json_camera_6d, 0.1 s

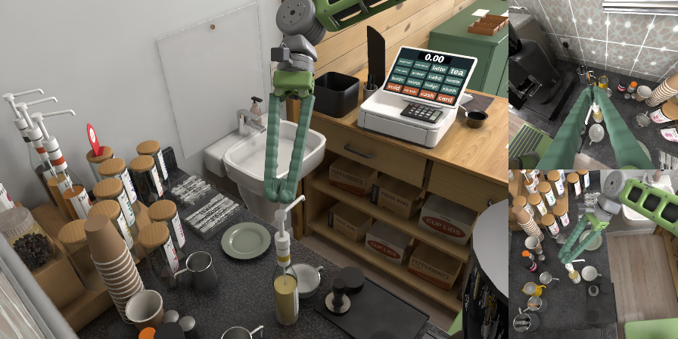R 46 40 710, -14 99 -10, -96 -10 27, 0. Camera 844, -9 -79 -61
{"arm": {"position": [0.046, 0.040, 0.710], "rotation": [-0.260, -0.134, -0.956, -0.956, -0.103, 0.274], "gripper": 0.000}}

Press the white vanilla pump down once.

{"arm": {"position": [0.046, 0.059, 0.718], "rotation": [-0.259, -0.139, -0.956, -0.956, -0.105, 0.275], "gripper": 0.000}}
